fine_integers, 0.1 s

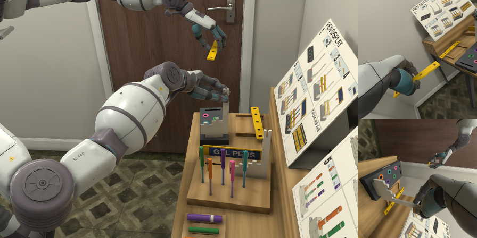R 815 54 186, 86 2 -51, -3 100 -2, 1, tips 22 46 153, 30 67 154, 6 67 155. L 788 474 178, 12 -3 -99, -95 30 -12, 21, tips 26 -67 146, 30 -109 154, 6 -107 155. Base. Camera 724 -938 769, -5 83 -56, 100 2 -6
81465,5383,18581,-480,21110,11,83,2163,4587,15313,2966,6749,15443,619,6671,15507,78830,47356,17795,-18137,24697,-1496,2145,2606,-6662,14606,2956,-10948,15433,591,-10745,15478,0,0,0

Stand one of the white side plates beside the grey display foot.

81522,5347,18189,-405,21111,-31,0,2233,5891,14857,2982,5929,15148,610,6159,15268,78823,47365,17791,-18162,24670,-1493,665,2534,-7821,13985,2972,-10213,15440,645,-10015,15366,-2,-2,-2
